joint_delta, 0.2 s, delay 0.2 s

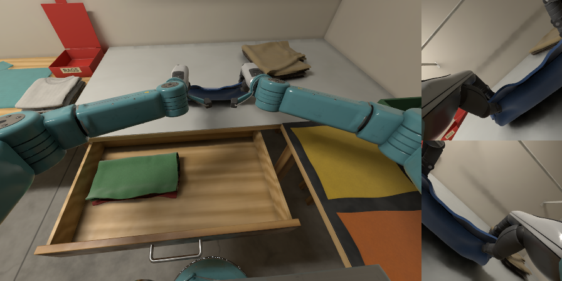R joints 79 38 -80 97 4 -58 80, 693 -169 929, 56 0 -83, 83 0 56, 2, tips 17 34 125, 22 50 126, 7 51 126. L joints 84 17 -87 84 3 -68 86, 698 38 929, 56 0 -83, -83 -1 -56, 2, tips 16 -33 126, 21 -49 125, 2 -50 125. Torso joints 241. Base. Head -5 52. Camera 170 -7 1288, 61 -5 -79, -9 -100 0

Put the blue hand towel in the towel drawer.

R507555494639509416511498t503537483i496475487m498487493 L503537505640506396500498t504460481i496524487m503511493 B500500500
